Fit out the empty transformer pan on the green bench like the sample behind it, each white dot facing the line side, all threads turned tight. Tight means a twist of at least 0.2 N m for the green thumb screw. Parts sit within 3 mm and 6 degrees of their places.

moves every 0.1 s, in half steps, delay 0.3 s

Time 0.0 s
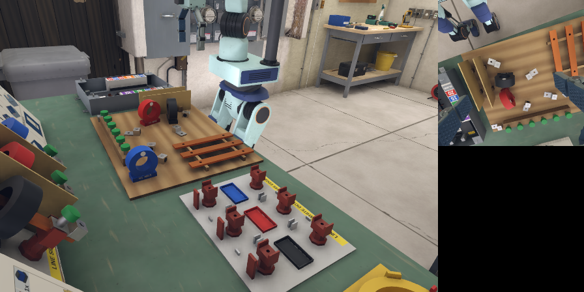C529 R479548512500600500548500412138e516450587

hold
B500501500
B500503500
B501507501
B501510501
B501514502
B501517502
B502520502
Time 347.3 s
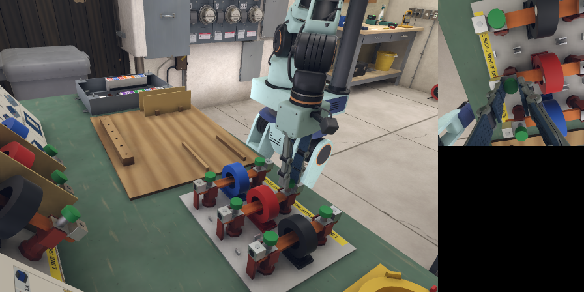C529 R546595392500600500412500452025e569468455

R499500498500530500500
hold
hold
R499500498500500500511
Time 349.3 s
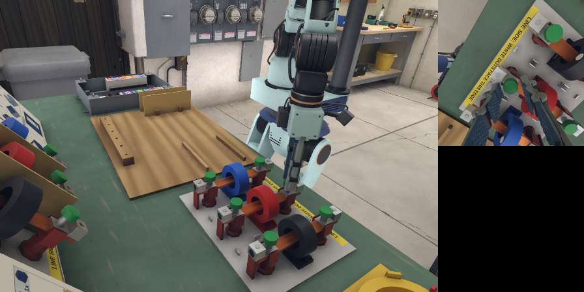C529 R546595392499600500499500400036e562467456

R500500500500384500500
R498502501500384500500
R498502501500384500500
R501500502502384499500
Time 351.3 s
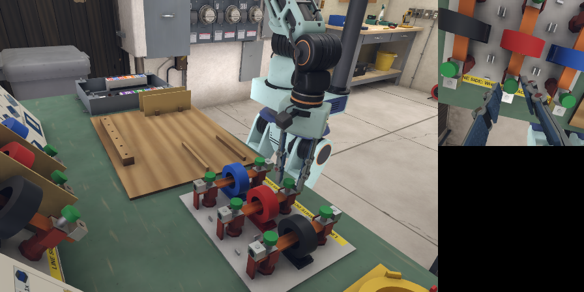C529 R546596392499600500407499536036e523476461

R500500500500470500500
hold
hold
R500500500502508499500
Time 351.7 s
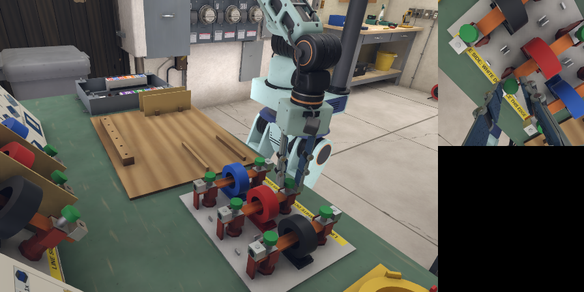C529 R546596392499600500402499481030e517480461

R500500500502538499500
R500500500500570500500
R500500500500596500500
R500500500500610500500
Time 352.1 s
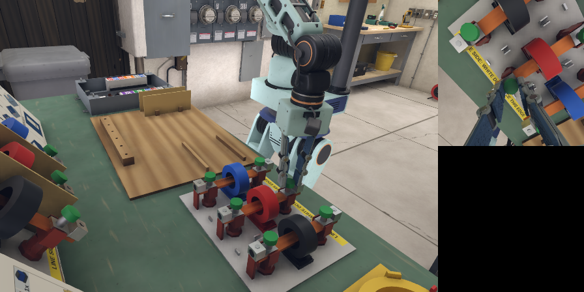C529 R546596392499600501401499484025e517481461

R500500500500614500500
R500500500500616500500
R500500500498616501500
R500500500498618501500
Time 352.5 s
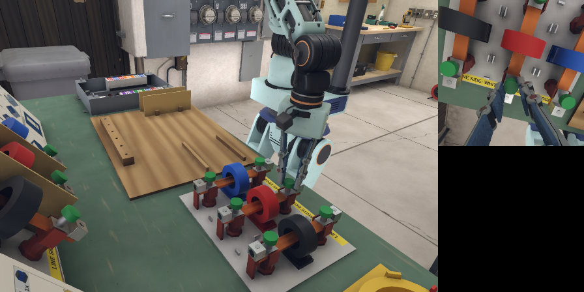C529 R546596392500600501416499554025e523477460

R500500500500616500500
R500500500500614500500
R500500500500616500500
R500500500500618500500
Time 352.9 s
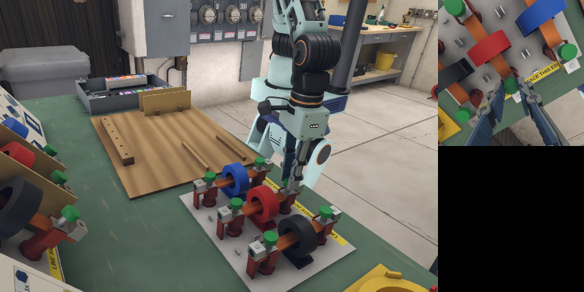C529 R546596392500600501488499599025e532472460

R500500500501616502500
R500500500501616502500
R500500500500614500500
R500500500500616500500
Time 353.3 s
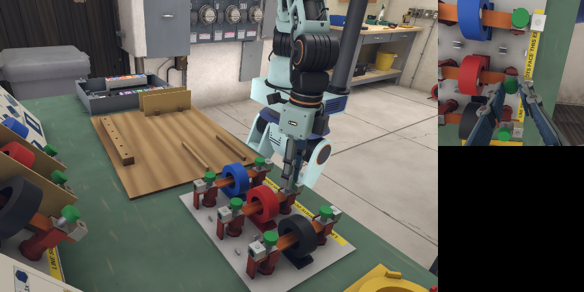C529 R546596392500600500568500573025e540469459

R500500500500616500500
R500500500500616500500
R500500500500616500500
R500500500500618500500
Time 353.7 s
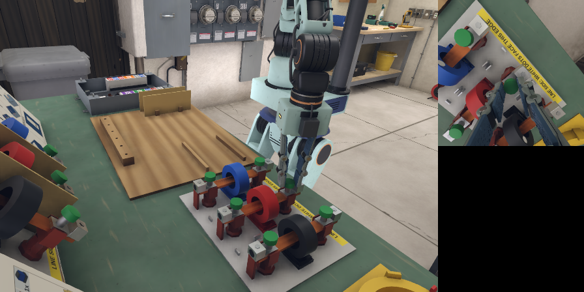C529 R546596392500600500600500496025e547468458

R500500500500616500500
R500500500500616500500
R500500500500616500500
R500500500500616500500
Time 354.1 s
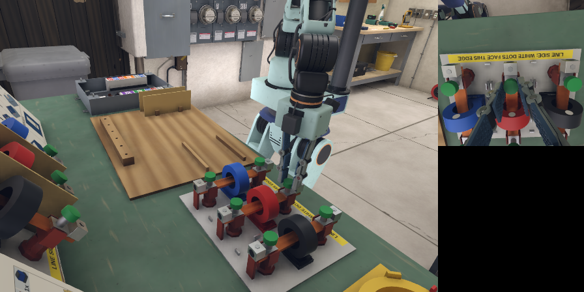C529 R546596392500600500561500421025e555467457

R498500501500614500500
R498500501500616500500
R498500501501618502500
R500500500501616502500
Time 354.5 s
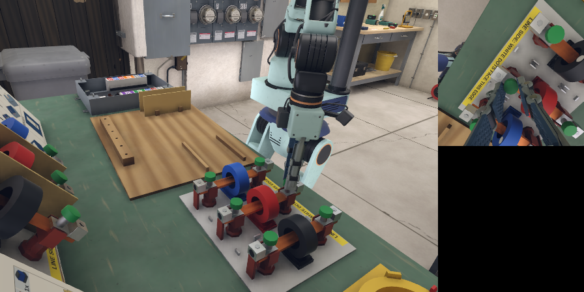C529 R546596392500600500480500402025e561467456

R500500500500616500500
R500500500500610500500
R500500500500588500500
R500500500500558500500
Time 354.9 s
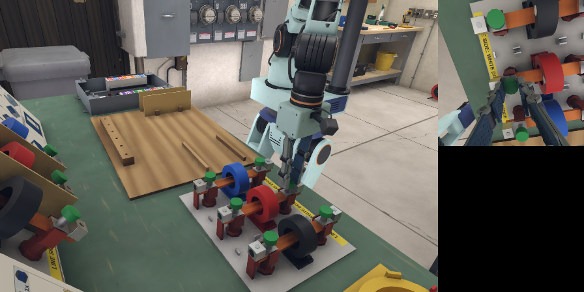C529 R546596392499600500412500452025e569468455

R500500500502530499500
hold
hold
R500500500500500500511
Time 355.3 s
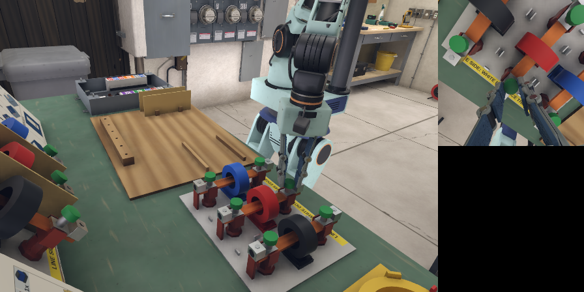C529 R546595392499600500400499507025e574469454

hold
hold
hold
R500500500500494500500
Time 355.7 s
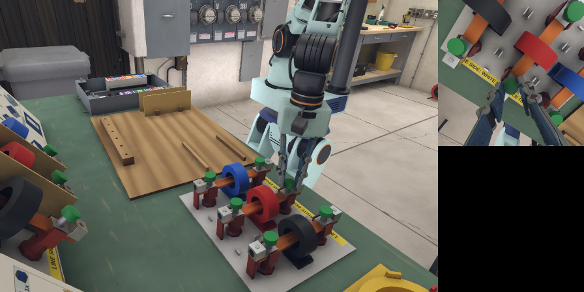C529 R546595392499600500400499509030e575470453

R500500500500464500500
R498500501500430500500
R500500500500404500500
R500500500500392500500
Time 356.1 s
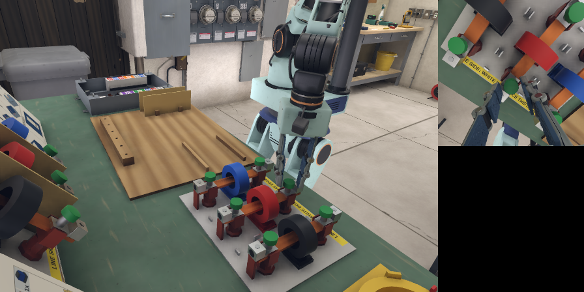C529 R546596392499600500400499504036e575470453

R500500500500386500500
R500500500500384500500
R500500500500384500500
R500500500502384499500
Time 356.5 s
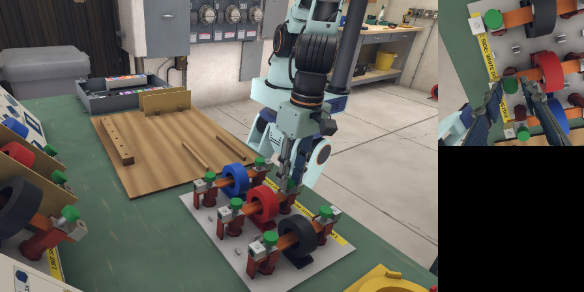C529 R546596392499600500422499437036e569468454

R500500500502384499500
R500500500499384498500
R500500500499384498500
R500500500500384500500
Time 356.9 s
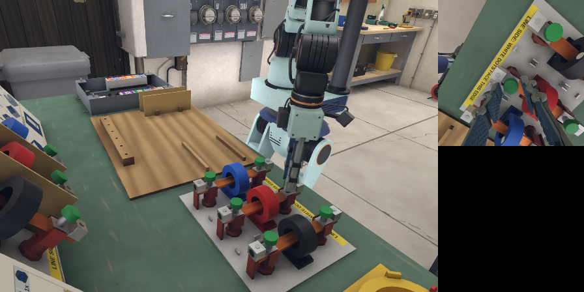C529 R546596392499600501498501400036e562467456

R500500500500384500500
R500500500500382500500
R501500502500382500500
R501500502500386500500
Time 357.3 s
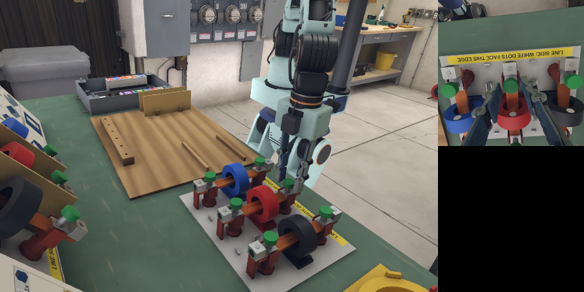C529 R546596392499600500575501434036e554467457

R500500500500384500500
R500500500500384500500
R500500500500384500500
R500500500500384500500
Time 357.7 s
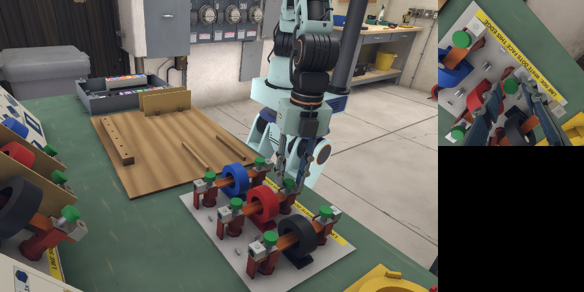C529 R546596392500600500599500514036e547467458

R500502500500384500500
R500500500500384500500
R500500500500382500500
R500500500500384500500
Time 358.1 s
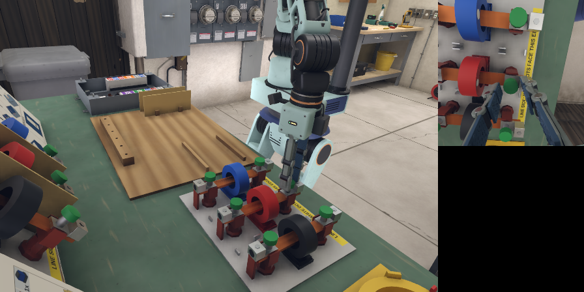C529 R546596392500600500553500585036e540469459

R500500500500386500500
R500500500500386500500
R500500500500384500500
R499500498500384500500
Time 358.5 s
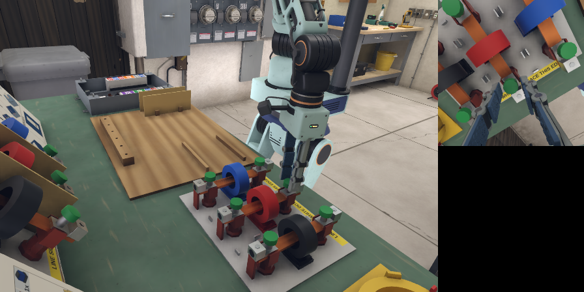C529 R546596392500600500469500595036e531472460

R500502500500382500500
R500502500500388500500
R500500500500414500500
R500500500500442500464
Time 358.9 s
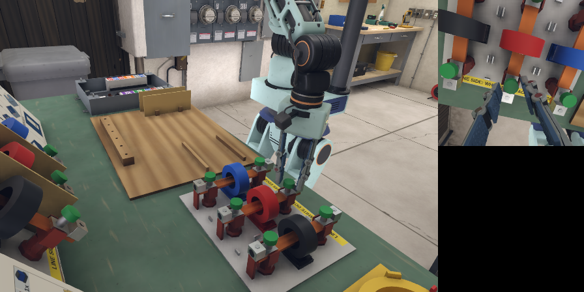C529 R546596392499600501407499538036e523477461

R500500500500470500500
hold
hold
hold
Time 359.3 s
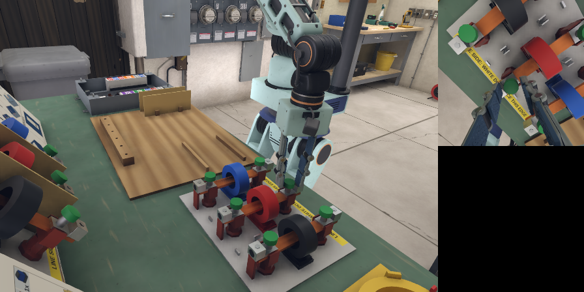C529 R546596392499600501402499481035e516481461

hold
R500500500500508500500
R500500500500538500500
R500500500500570500500
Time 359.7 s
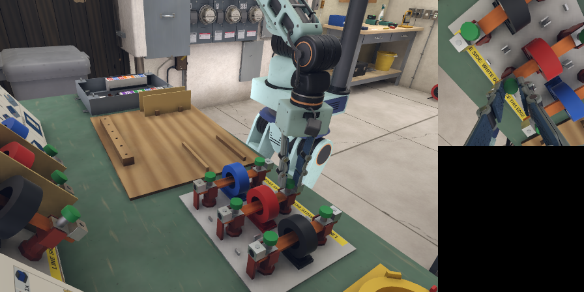C529 R546596392499600501402500480025e516481461

R500500500500596500500
R500500500500610500500
R500500500500616500500
R500500500500616500500
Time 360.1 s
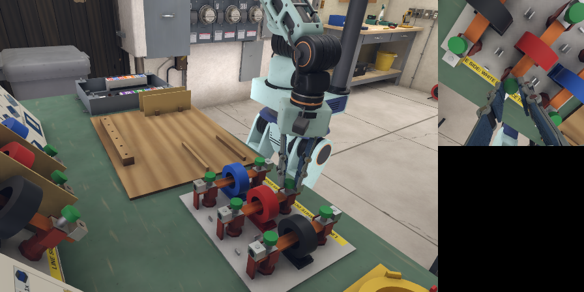C529 R546596392499600501401499516025e519479461

R500500500500616500500
R500500500500616500500
R500500500500616500500
R500500500500616500500
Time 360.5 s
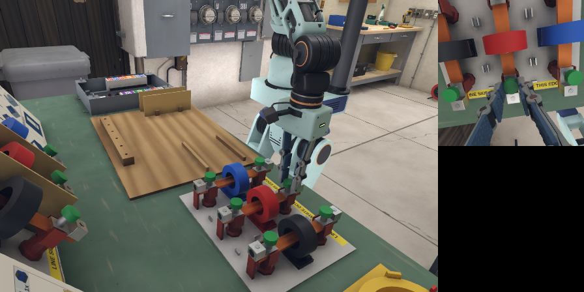C529 R546596392500600501448499585025e527474460

R500500500501616502500
R500500500501616502500
R500500500501616502500
R500500500500616500500
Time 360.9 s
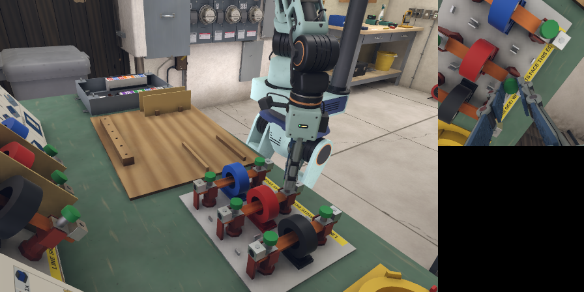C529 R546596392500600500531499595025e535471459

R500500500500616500500
R500500500500616500500
R500500500500618500500
R500500500500618500500
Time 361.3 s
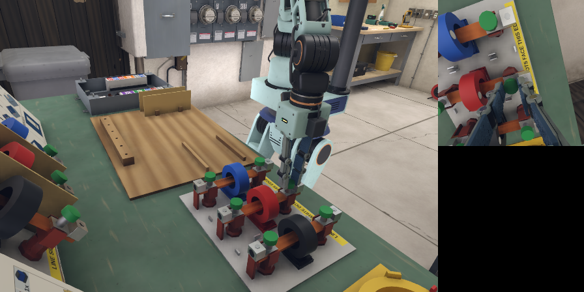C529 R546596392500600500592500538025e543468458

R500500500500618500500
R500500500500614500500
R500500500500616500500
R500500500500618500500
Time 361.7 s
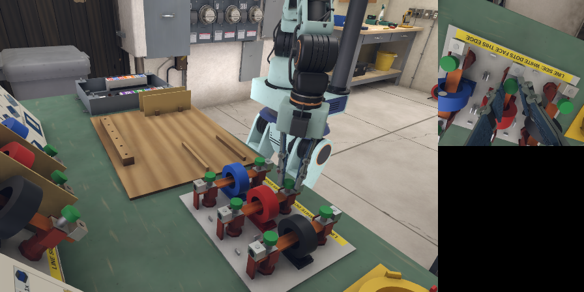C529 R546596392500600500588500453025e551467457

R500500500500616500500
R500500500500614500500
R500500500500618500500
R500500500500616500500
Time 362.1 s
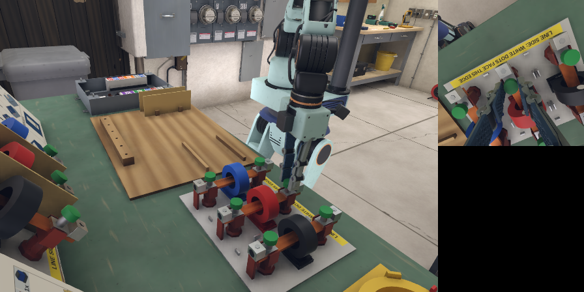C529 R546596392500600500522500402025e558467456

R500500500500616500500
R500500500500618500500
R500500500500618500500
R498500501501612502500
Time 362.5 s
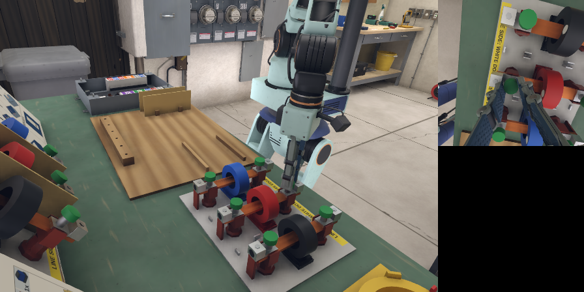C529 R546596392500600500440500420025e565467455

R500500500500592500500
R500502500500560500500
R498502501500532500500
hold
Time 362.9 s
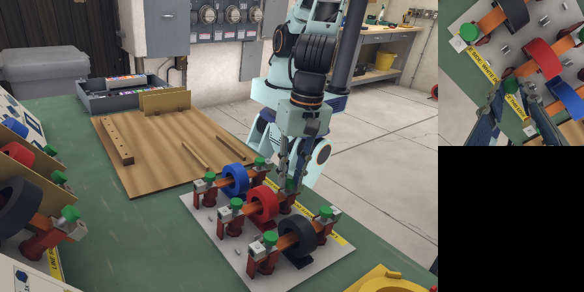C529 R546596392499600500401499489026e572469454

R500502500500504500500
hold
R500502500500502500516
hold
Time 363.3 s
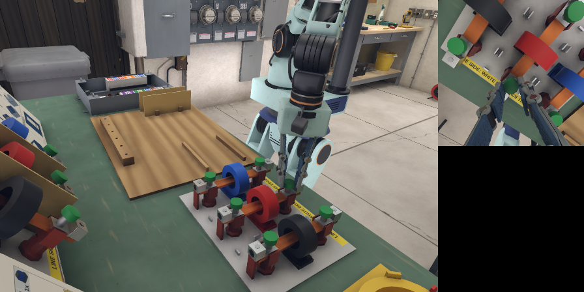C529 R546596392499600500400499509025e575469454

hold
hold
R500496500
R500476500
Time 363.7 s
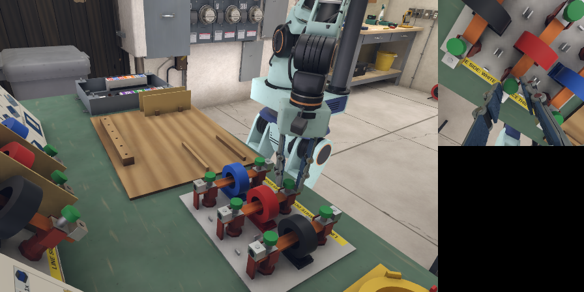C529 R546596392499600500400499510040e575470453

R498452501
R496424505500496500500
R493408514500492500500
R475430542500482500500
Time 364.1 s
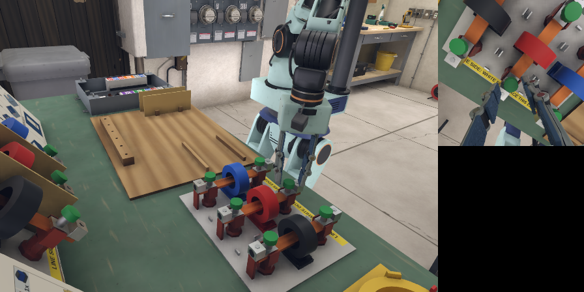C529 R546592392499600500401499510041e575469455

R457464573502470499500
R442492599503458501500
R438502611501452502500
R436506615500450500500
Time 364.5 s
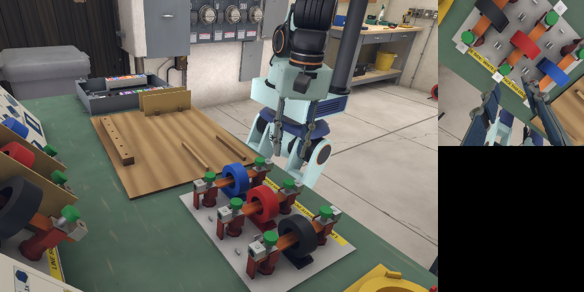C529 R542577398499600499400499500041e573461466

R439506605500454500500
R461506568503470501500e496490531
R487502525e518500498
R502502499503498501500e527504483
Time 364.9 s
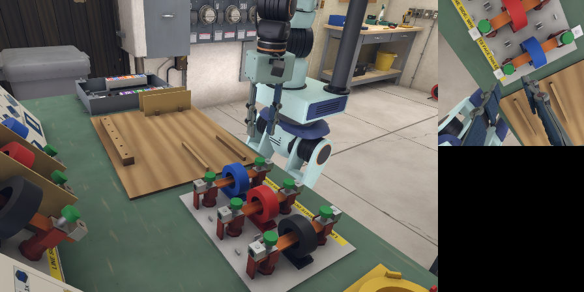C529 R529577422500600499406500466041e565454481

Re529506482
Re530506481
Re532508479
Re535510480
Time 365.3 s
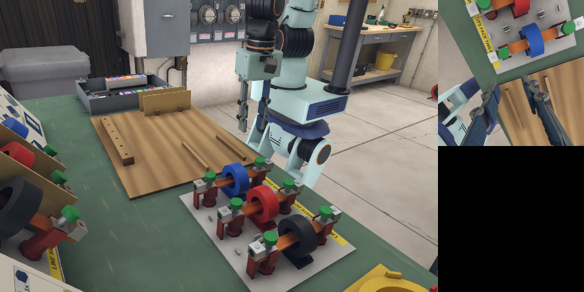C529 R526578427500600500410500457041e566453484

Re538512478
Re540514474
Re544518469
R500502500e546522468
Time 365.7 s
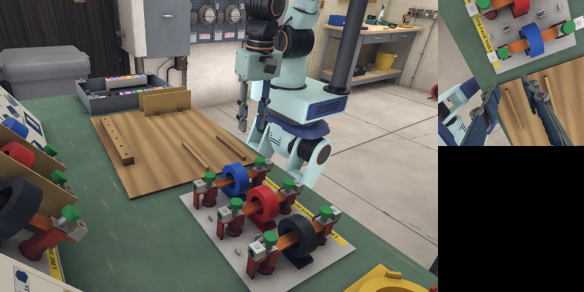C529 R526578427500600500410500457041e573455480

Re548526467
R493502512500496500484e538522473
R470502553500478500500e498496504
R445506595500460500500e472482520
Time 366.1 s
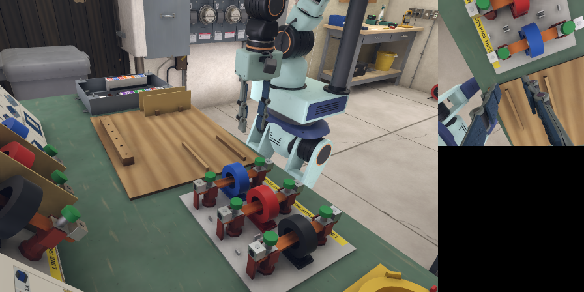C529 R526578427500600500410500457041e582458474

R434506616500452500500e472488511
R434506616500450500500e469494503
R434506616500448500500e457492504
R432508617501448502500e443486515
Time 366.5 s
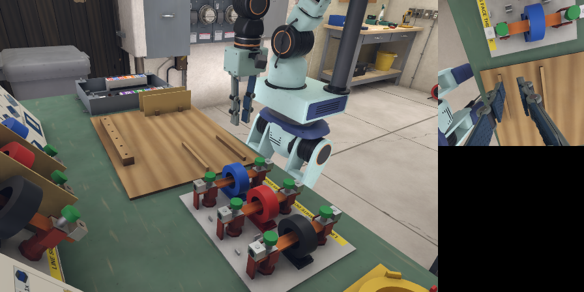C529 R517578441500600499420500440025e583459473

R434506619501448502500e431484525
R434506616503450501500
R435506613503452501500e426488536
R434506611502452503500e432502508
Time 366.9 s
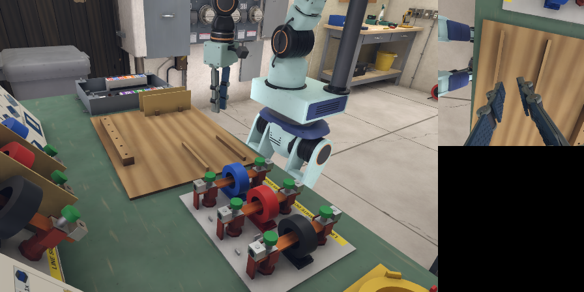C529 R503580466500600498448499415025e573456476

R438506607502452503500e432510491
R441506600503454501500e429510500
R439506601503456501500e423512514
R437504605501456502500e423514516
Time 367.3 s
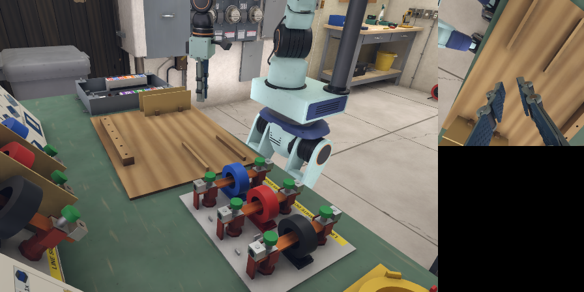C529 R489581490500600499481499402025e557454482

R438504607501454502500e419518521
R436506612501452502500e414522529
R437508609502452503500e419526533
R446510594502460503500
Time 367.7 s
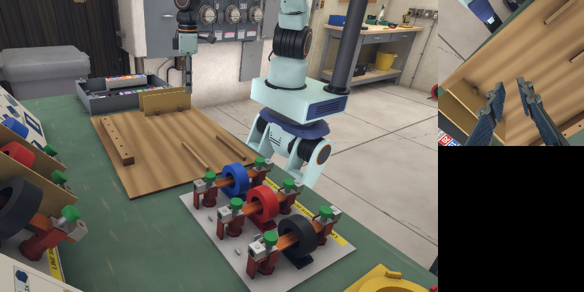C529 R476582512501600499515499401025e540457484

R462514567501472502500
R480522536501484502500
R493524514
R498516504501498502500
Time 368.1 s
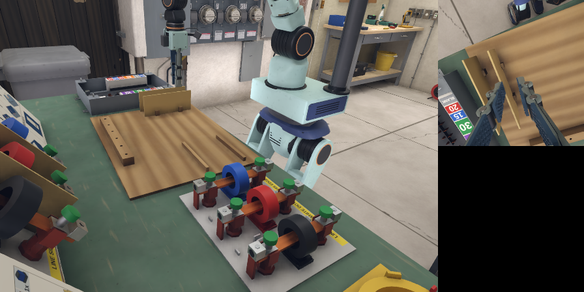C529 R464584534501600500545500411025e522462490

R500508500
hold
hold
hold
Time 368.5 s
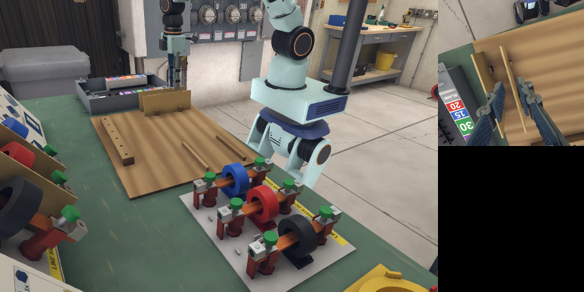C529 R462588537501600500550500413025e517465493

hold
R498514501
R498528501
R498536501
R500536500
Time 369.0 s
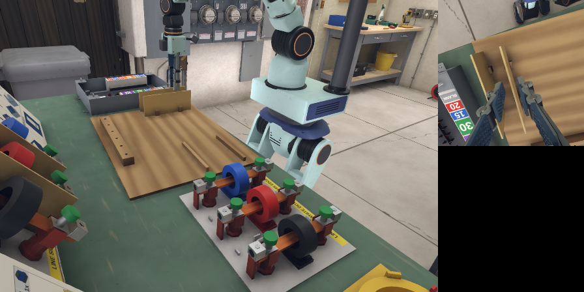C529 R462588537500600500550500413025e517465493

R500530500501500502500
R500520500
R500510500
R502506499
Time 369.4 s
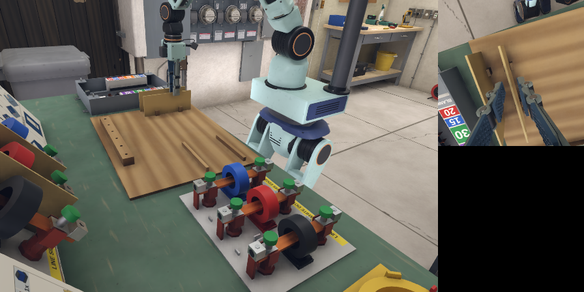C529 R462595537500600500550500413025e512468493

hold
R500502500
R498500501500500500475
hold
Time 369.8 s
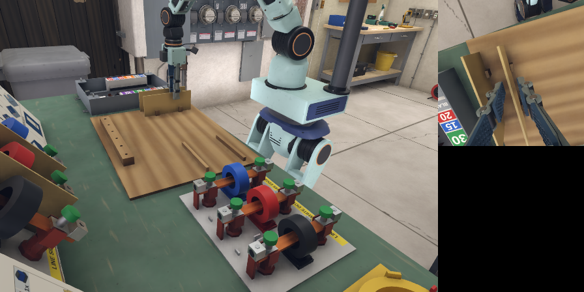C529 R462598537500600501550501413025e511469494

hold
hold
hold
hold
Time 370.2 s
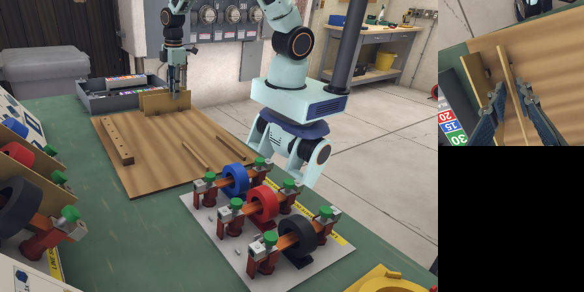C529 R462599537500600501550501413015e511469494

hold
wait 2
Re505492518
Re510486534
Re512484537
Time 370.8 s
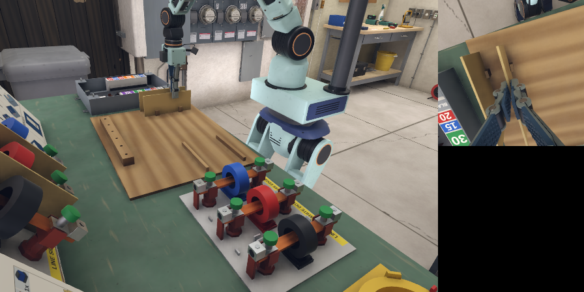C529 R462599537500600501550501413003e511469494

R500494500e515484535
R500478500e523482525
R502456496e534476509
R506424484
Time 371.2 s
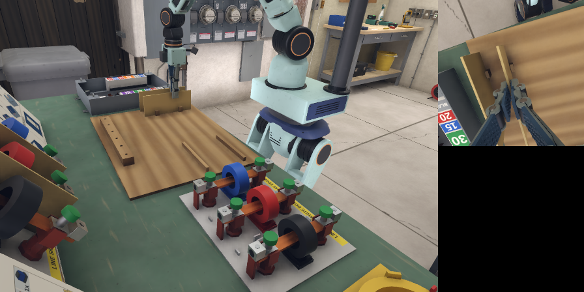C529 R462599537500600501550501413003e512467499

R516412466
R533430433
R547458403
R554476384500498500500
